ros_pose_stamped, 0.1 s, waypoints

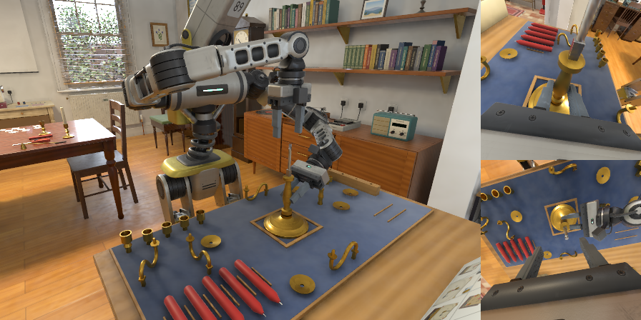R 421 52 1133, 0 0 -100, -5 100 0, 71. L 419 73 930, 5 -86 -51, -100 -5 -1, 28. Base. Camera 941 -453 1316, -78 52 -35, 56 83 -1
right_pose: {position: {x: 0.4209, y: 0.0524, z: 1.1330}, orientation: {x: -0.025, y: 1.000, z: -0.002, w: 0.000}}
right_gripper: {position: 0.0710}
left_pose: {position: {x: 0.4189, y: 0.0726, z: 0.9298}, orientation: {x: 0.628, y: -0.598, z: 0.363, w: 0.340}}
left_gripper: {position: 0.0279}
base: {forward: 0.0000, left: 0.0000, turn_left: 0.000}

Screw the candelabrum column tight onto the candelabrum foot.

right_pose: {position: {x: 0.4202, y: 0.0659, z: 1.0948}, orientation: {x: -0.027, y: 1.000, z: 0.002, w: 0.000}}
right_gripper: {position: 0.0355}
left_pose: {position: {x: 0.4195, y: 0.0724, z: 0.9304}, orientation: {x: 0.628, y: -0.600, z: 0.361, w: 0.338}}
left_gripper: {position: 0.0008}
base: {forward: 0.0003, left: -0.0002, turn_left: -0.001}
